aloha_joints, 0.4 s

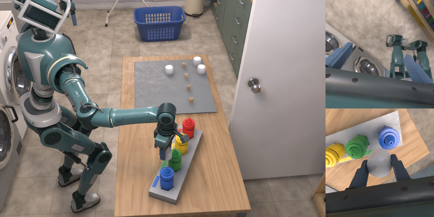R joints 71 101 -59 60 -94 103 17, 221 -741 1008, -2 0 -100, -85 -53 2, 46. L joints 132 87 -99 126 -68 115 -137, 286 366 1077, 1 0 -100, 0 -100 0, 110. Torso joints 354. Base. Camera -250 -1434 2017, 40 61 -68, 83 -55 0
[2.307, 1.524, -1.724, 2.196, -1.181, 2.006, -2.383, 1.00, 1.239, 1.760, -1.029, 1.048, -1.641, 1.803, 0.305, 0.42, 0.354, 0.000, 0.000, 0.000]

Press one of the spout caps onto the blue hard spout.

[2.307, 1.523, -1.724, 2.196, -1.181, 2.006, -2.383, 1.00, 1.215, 1.682, -0.956, 0.827, -1.746, 1.799, 0.145, 0.39, 0.354, 0.000, 0.000, 0.000]
